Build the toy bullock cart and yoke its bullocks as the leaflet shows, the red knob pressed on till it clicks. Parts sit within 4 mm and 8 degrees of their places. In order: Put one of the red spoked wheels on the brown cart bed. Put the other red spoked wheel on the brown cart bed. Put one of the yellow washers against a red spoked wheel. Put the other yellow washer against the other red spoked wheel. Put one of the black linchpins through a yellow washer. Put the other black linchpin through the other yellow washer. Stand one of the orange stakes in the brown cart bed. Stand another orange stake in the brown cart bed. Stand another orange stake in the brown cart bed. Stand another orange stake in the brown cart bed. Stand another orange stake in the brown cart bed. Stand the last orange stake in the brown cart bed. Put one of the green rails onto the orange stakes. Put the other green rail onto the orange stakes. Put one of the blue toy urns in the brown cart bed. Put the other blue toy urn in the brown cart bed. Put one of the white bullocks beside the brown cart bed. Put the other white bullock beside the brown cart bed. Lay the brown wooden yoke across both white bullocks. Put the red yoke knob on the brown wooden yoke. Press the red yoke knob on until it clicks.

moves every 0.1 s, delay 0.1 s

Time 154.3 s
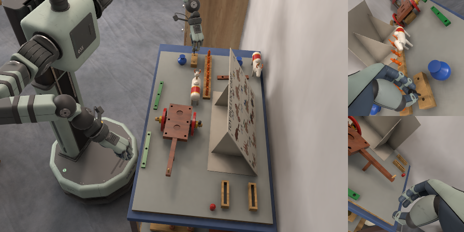C551 R462746403508600497594491467017t513524605i519555606m505554606r491533555e368686401 L529770568498600500473499596006t513472604i520455606m505453605r492466552e485664597

L470476461500505500500e488473485
L469477460500506500500e488474482
L468480458499506500500e490477478
L468484456499505500500e492480477
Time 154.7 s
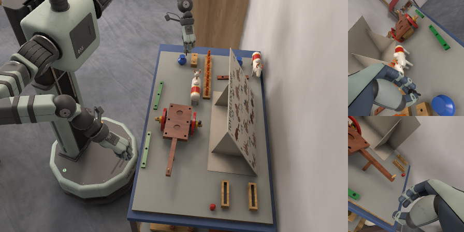C551 R462746403508600497594491466017t513524605i519555606m505554606r491533555e368686401 L517761552499600501480499598006t513472604i520455606m505453605r492465551e480653590

L468488455500505500500
L469492454500506501500
L470497453500507501500
L472499452499507500500
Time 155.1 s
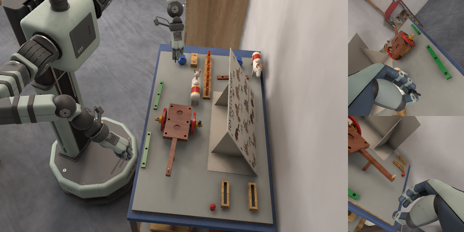C551 R462746403508600497594491466017t513524605i519555606m505554606r491533555e369686401 L503756534498600501488499599006t513472604i520455606m505453605r492465551e478647578

L475499450499506500500
L479499449499506500500
L483500447500507500500
L487500446500507500500
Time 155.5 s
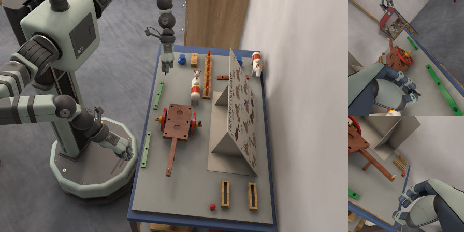C551 R462746403508600497594491466017t513524605i519555606m505554606r491533555e369686401 L493756513498600501497499600006t513472604i520455606m505453605r492465551e478647563

L491501445499506500500
L492502445499506500500
L494505446499507500500
L495506447499507500500t499497499m501501500
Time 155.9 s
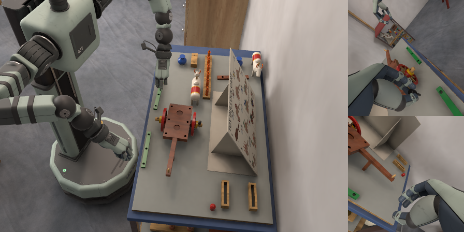C551 R462746403508600497594491466017t513524605i519555606m505554606r491533555e369686401 L489757490498600501507499600006t513472604i520455606m505453605r492465551e478652546

L496507449499506500500
L496508453499505500500
L497512467499504499500
L498515482
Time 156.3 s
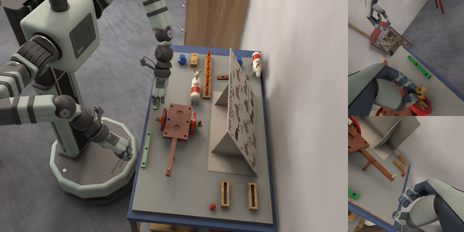C551 R462746403508600497594491466017t513524605i519555606m505554606r491533555e369686401 L488761469498600501515500599006t512472604i520455606m506452605r492465551e478660533

L500510494500501500500
L500504499
hold
hold
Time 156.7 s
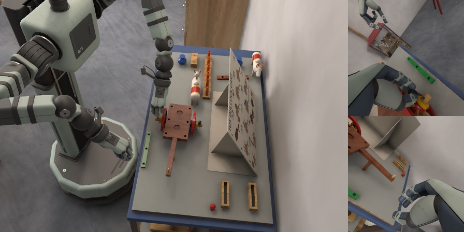C551 R462746403508600497594491467017t513524605i519555606m505554606r491533555e369686401 L487765466498600501517499599006t512472604i520455606m506452605r492465551e478663531

L499499502
hold
L500500502500500499500
L502502503
L502503503501500499500t501497499m499502499
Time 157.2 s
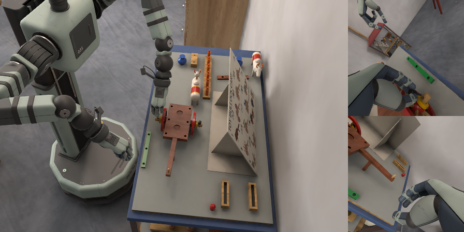C551 R462746403508600497594491466017t513524605i519555606m505554606r491533555e368686401 L488765466499600501517499599006t512472604i520455606m506452605r492465551e478663531

hold
L500500501500500499500
hold
hold
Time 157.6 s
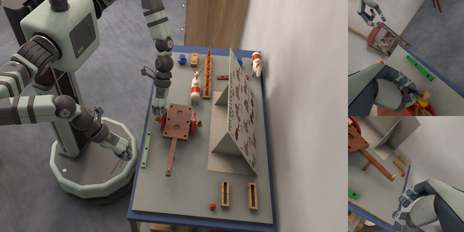C551 R462746403508600497594491467017t513524605i519555606m505554606r491533555e369686401 L488766466500600502517498599006t512472604i520455606m505453605r492465551e478663531

L499501502500500501500
L499502501
L500504501
L500505501
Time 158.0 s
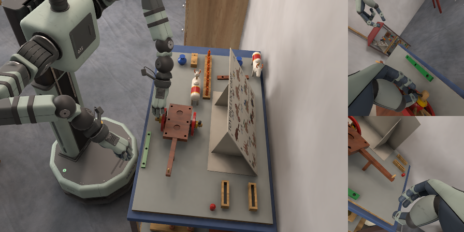C551 R462746403508600497594491467017t513524605i519555606m505554606r491533555e369686401 L488767466499600502517498599006t512472604i520455606m505453605r492465551e479664531

L499506501
L499507501
L499509501
L500510501
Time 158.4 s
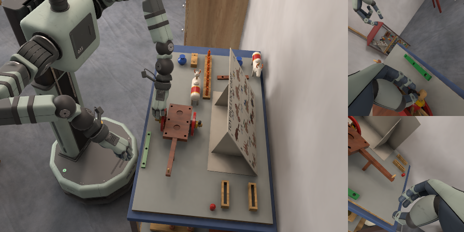C551 R462746403508600497594491467017t513524605i519555606m505554606r491533555e369686401 L488770466499600502516498599006t512472604i520455606m505453605r492465551e480666530

hold
hold
hold
Lt500499500i500501500m500501500
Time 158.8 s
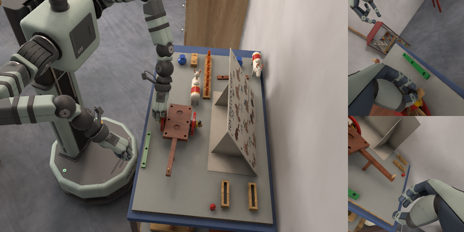C551 R462746403508600497594491467017t513524605i519555606m505554606r491533555e369686401 L488772466499600502517498599006t512472604i520455606m505453605r492465551e480668529

Lt500501500i500501500m500501500
Li500499500m500499500
Lt500501500
Lt500501500i500498500m500498500
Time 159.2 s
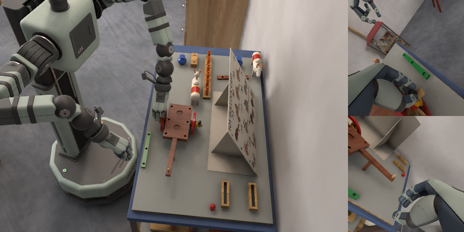C551 R462746403508600497594491466017t513524605i519555606m505554606r491533555e369686401 L488772466499600502517498599008t512473604i520454606m505452605r492465551e480667529

Li500498500m500498500
Lt500505500i500494500m500495500
Li500492500m500494500r500500502
Lt500503500i500493500r500502503
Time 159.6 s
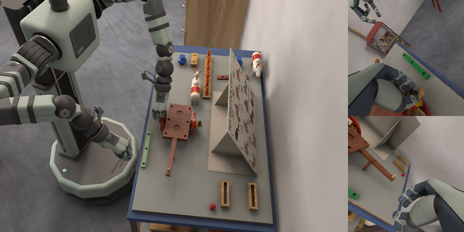C551 R462746403508600497594491467017t513524605i519555606m505554606r491533555e369686401 L488772466499600502517498599016t512477604i520449606m505447605r492465551e480667529

Lr500502504
L499501502t501499501r500501504
Lr499500504
hold
Lr499500504
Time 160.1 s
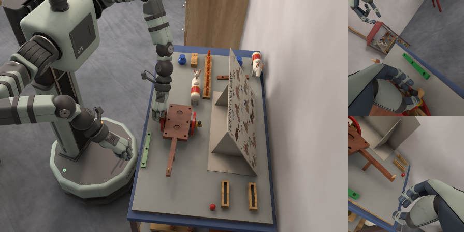C551 R462746403508600497594491467017t513524605i519555606m505554606r491533555e369686401 L488771466499600501517499599020t513477605i520445606m505445605r492467555e480667529

hold
L499496501t500502500i500497500m500497500
L499486501t500504500i500496500m500496500r500499502
L501472502r501499500
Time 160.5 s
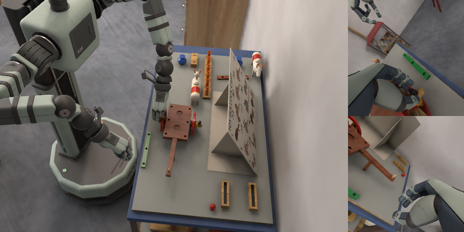C551 R462746403508600497594491466017t513524605i519555606m505554606r491533555e369686401 L488770466499600502517498599022t513478605i520444606m505443605r491467558e479666530

L504459504500499500500r501500498
L513462513500496500500
L527476525500493500500r500500498
L538491534500491500500
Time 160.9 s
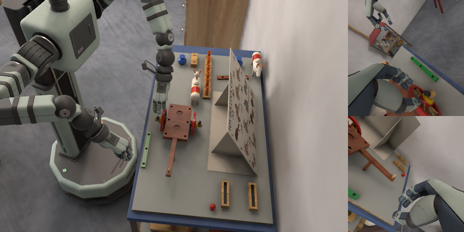C551 R461746403508600497594491467017t513524605i519555606m505554606r491533555e368686401 L492756469499600502513498599027t513481605i520441606m505441605r492466556e477656537

L543497536499490501500
L543499536499489500500
L542499537500489500500
L541499537501490500500
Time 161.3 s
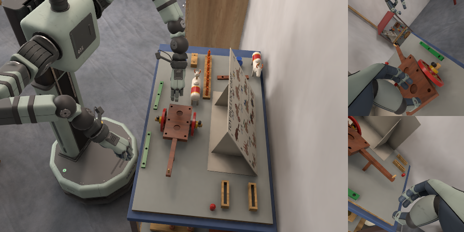C551 R462746403508600497594491467017t513524605i519555606m505554606r491533555e368686401 L510755483499600501498499600027t513481605i520441606m505441605r492466556e483657548

L542499537500490500500
L542504536500489500500
L541510536500489500500
L538517533500491500500
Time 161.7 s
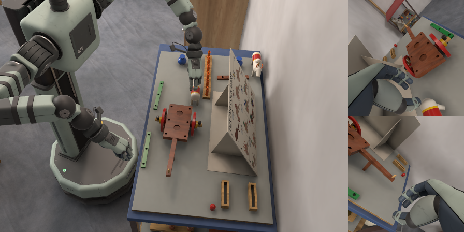C551 R462746403508600497594491467017t513524605i519555606m505554606r491533555e368686401 L528756497498600501483498599027t513481605i520441606m505441605r492466556e488661557

L534524529500492499500
L525526522500493499500
L515525515
L507517507
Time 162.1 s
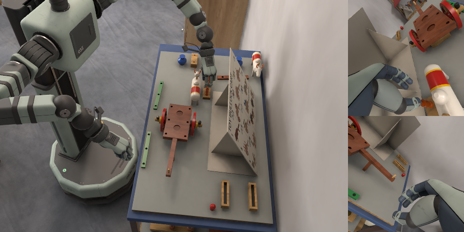C551 R462746403508600497594491466017t513524605i519555606m505554606r491533555e368686401 L541766507498600501472498596027t513481605i520441606m505441605r492466556e494671560

L501508503500499500500
hold
hold
hold
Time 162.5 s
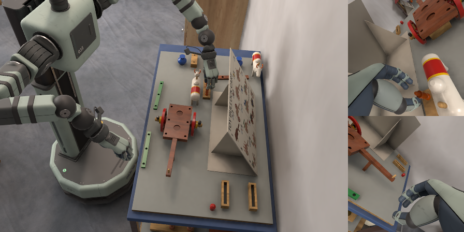C551 R462746403508600497594491467017t513524605i519555606m505554606r491533555e368686401 L542770508498600501471498596027t513481605i520441606m505441605r492466556e495673560

L500507501
L501514501
L500519501499500499500
L500518500
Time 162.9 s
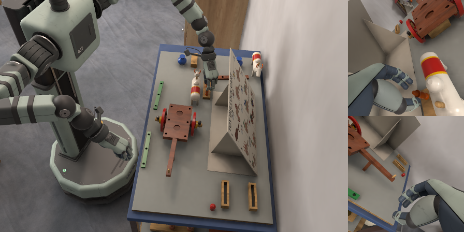C551 R462746403508600497594491467017t513524605i519555606m505554606r491533555e368686401 L542773508498600501471498596027t513481605i520441606m505441605r492466556e496676559

L500517501
L499514501500500500500
L499509501
hold
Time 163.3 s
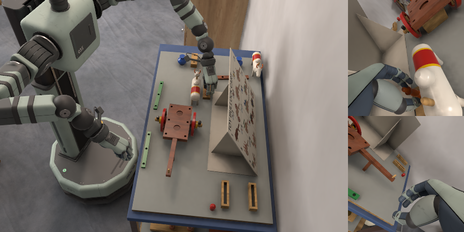C551 R462746403508600497594491467017t513524605i519555606m505554606r491533555e368686401 L542780508499600500471499596027t513481605i520441606m505441605r492466556e498681559

hold
Lt500497500i500503500m500502500
Lt500493500i500506500m500505500
Li500506500m500505500
Lt500494500i500506500m500505500
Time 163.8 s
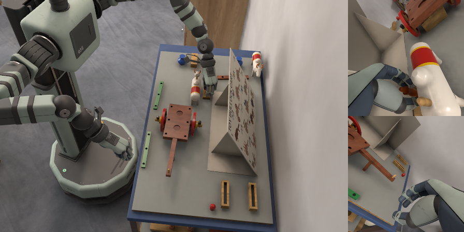C551 R462746403508600497594491467017t513524605i519555606m505554606r491533555e368686401 L542780508499600500471499596020t513477605i520445606m505444606r492466556e498681558

Lt500494500i500506500m500505500
Lt500494500i500506500m500505500
Lt500494500i500507500m500506500
Lt500499499i500507499m500501499
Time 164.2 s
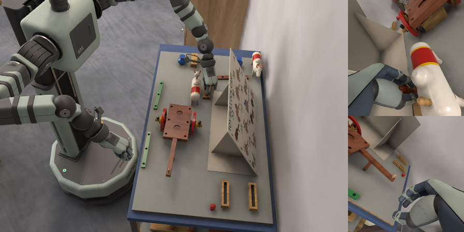C551 R462746403508600497594491466017t513524605i519555606m505554606r491533555e368686401 L542780508499600500471499596009t513471605i520451606m505449606r492466556e498681558

Lt500494498i499503499m500502499r500500499
Lt500493497m500502498r500500498
Lt501492498m500504499r500500497
hold
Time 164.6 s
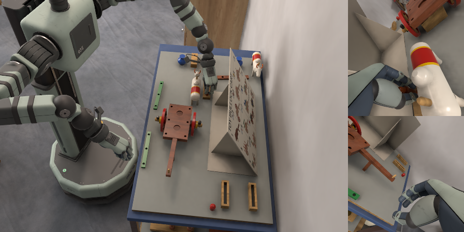C551 R462746403508600497594491467017t513524605i519555606m505554606r491533555e368686401 L542780508499600500471499596007t513470605i520453606m505449606r492466554e498681558

Li499502499m500504499r500500498
hold
hold
hold
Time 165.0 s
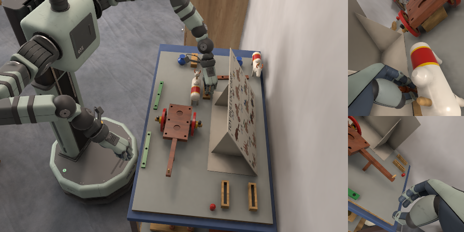C551 R462746403508600497594491467017t513524605i519555606m505554606r491533555e368686401 L542780508499600500471499596006t513470605i520453606m505449606r492466552e498681558

hold
L499500502
hold
hold
hold
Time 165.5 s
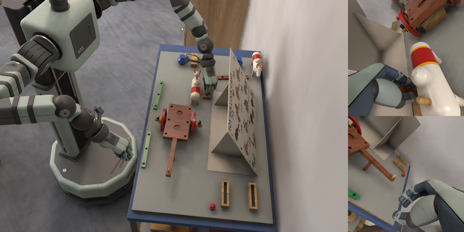C551 R462746403508600497594491467017t513524605i519555606m505554606r491533555e368686401 L542781508499600500471499596006t513470605i520453606m505449606r492466552e498681559

L499492501
L499484501t499494498i500503499m500504498r500499499
L498476498500499500500
L495470495500498500500
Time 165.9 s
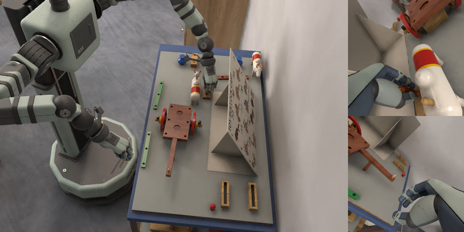C551 R462746403508600497594491467017t513524605i519555606m505554606r491533555e368686401 L542777508499600500471499596006t513470605i520453606m505449606r492465551e496677559

L491460489500497500500
L488453483500495500500
L483453475500493500500e480465493
L478461468500491500500
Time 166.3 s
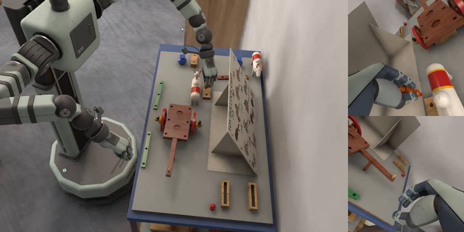C551 R462746403508600497594491467017t513524605i519555606m505554606r491533555e368686401 L539760503499600501466499594006t512470605i520453605m505449606r492465551e489662557

L473475460500489501500
L470490455500487501500
L470505454500487500500
L472514459500489500500
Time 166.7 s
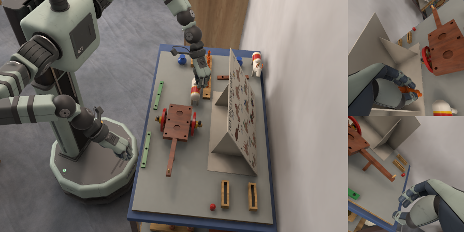C551 R462746403508600497594491466017t513524605i519555606m505554606r491533555e368686401 L527752486498600501451498587006t512470605i520453605m505449606r492465551e481656546

L480519472500492500500
L489519486500495500500
L496512495t501494499i499502500
hold
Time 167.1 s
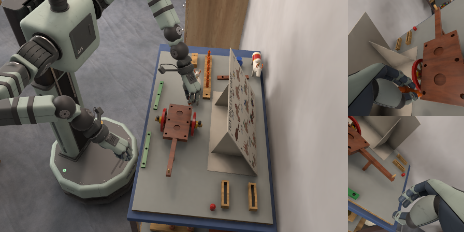C551 R462746403508600497594491466017t513524605i519555606m505554606r491533555e369686401 L520759475498600501442498581006t512470605i520453605m505449606r492465551e480660537

hold
hold
L500500501498500498500
L500501500497500497500
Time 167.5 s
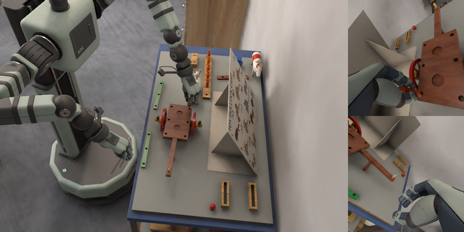C551 R462746403508600497594491467017t513524605i519555606m505554606r491533555e368686401 L520760475498600501442498581006t513470605i520453606m505449606r492465551e480660537

L500501501498500496500
L500501500498500497500
L500500500498500498500
L500500501499500499500
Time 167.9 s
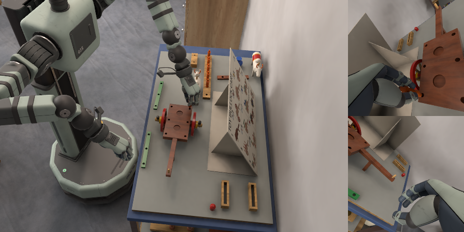C551 R462746403508600497594491466017t513524605i519555606m505554606r491533555e368686401 L520760474503600497442504581006t513470605i520453606m505449606r492465551e480660537

hold
hold
L499500502500500501500
L499502502501500501500
L500504502501500501500
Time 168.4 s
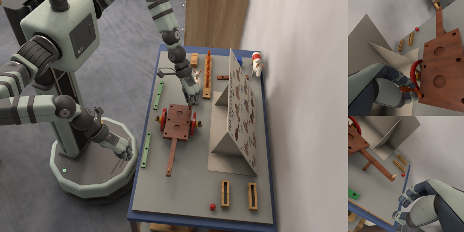C551 R462746403508600497594491467017t513524605i519555606m505554606r491533555e368686401 L520761475503600497442504581006t513470605i520453606m505449606r492465551e480660537

L500506501
L500508501
L499509501
L499506501
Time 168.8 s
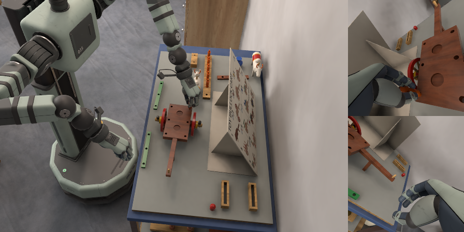C551 R462746403508600497594491466017t513524605i519555606m505554606r491533555e368686401 L521764475502600498442503581006t513470605i520453606m505449606r492465551e481663536

hold
hold
hold
hold
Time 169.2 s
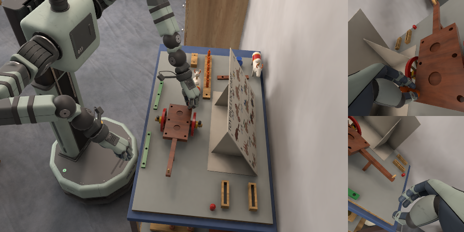C551 R462746403508600497594491467017t513524605i519555606m505554606r491533555e368686401 L520765474502600498442503581006t513470605i520453606m505449606r492465551e482663536

Lt500497499i500501499m500502499
Lt500501500i500499500m500499500
hold
Lt500501500i500499500m500499500
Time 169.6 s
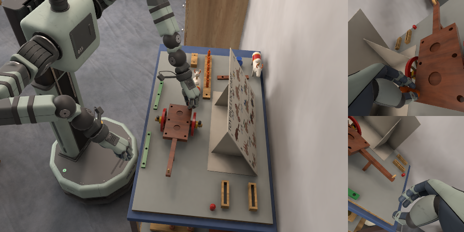C551 R462746403508600497594491467017t513524605i519555606m505554606r491533555e368686401 L521765474502600498442503581008t513471605i520452606m505448606r492465551e482663536

Lt500501500i500499500m500499500
Lt500502500i500498500m500498500
Lt500505500i499494500m500495500
Lt500507499i500491499m500493499r500501502
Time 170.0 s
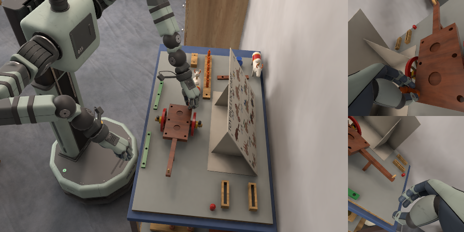C551 R462746403508600497594491467017t513524605i519555606m505554606r491533555e368686401 L521765474502600498442503581012t513473605i520450606m505446606r492465551e482663536

Lt500505499i500493499m500495499r500501503
Lm500499500r500501504
Li500499500
Lm500502500
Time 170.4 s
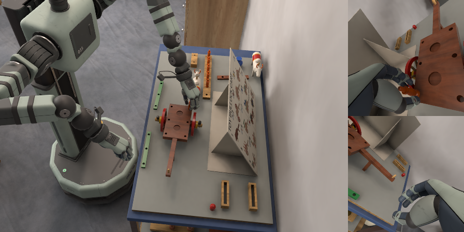C551 R462746403508600497594491467017t513524605i519555606m505554606r491533555e368686401 L521765474502600498442503581023t513478604i520443605m505441605r492466554e482663536

hold
hold
L499489502
L499478503t500502500i500498500m500498500
L501472507500502500500
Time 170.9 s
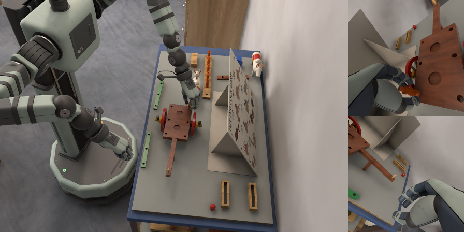C551 R462746403508600497594491467017t513524605i519555606m505554606r491533555e368686401 L521762475502600498442503581023t513478604i520443605m505443605r492466555e480660537

L504473513500505500500t500502500
L511477526500511500500
L517482538500516501500
L521488545501519501500
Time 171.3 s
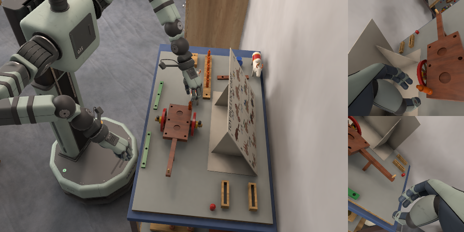C551 R461746403508600497594491467017t513524605i519555606m505554606r491533555e369686401 L524752482502600498451503587027t512480604i520441605m505441605r492466555e481655547

L521493547501520501500
L521498547501520501500
L521502546501520501500
L521512545501520501500
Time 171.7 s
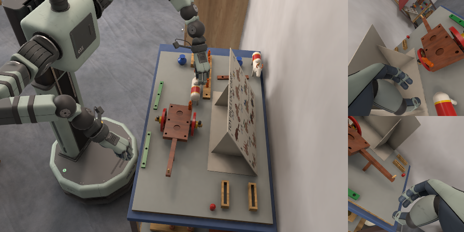C551 R462746403508600497594491467017t513524605i519555606m505554606r491533555e368686401 L533750500500600499477501597027t512480604i520441605m505441605r492466555e487659561

L520523544501519501500
L518533540501517501500
L515538533501514500500
L509535522501509500500
